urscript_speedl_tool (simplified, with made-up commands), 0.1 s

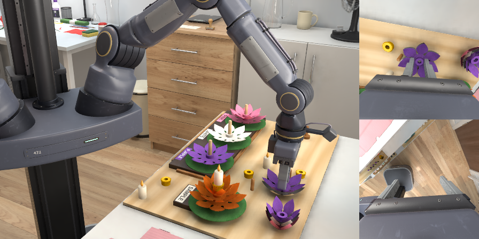R -522 302 523, 0 100 0, -87 0 -49, 110. L 257 548 829, -1 100 0, -41 0 -91, 26. Base. Camera 585, 0 42 91, 100 0 0

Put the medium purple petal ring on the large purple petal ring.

right: speedl(in_tool([0.000, 0.000, 0.000, 0.00, 0.00, 0.00]), a=5)
right: rq_move(0)
left: speedl(in_tool([0.000, 0.000, 0.000, 0.00, 0.00, 0.00]), a=5)
left: rq_move(216)
set_base([0.000, 0.000, 0.00])
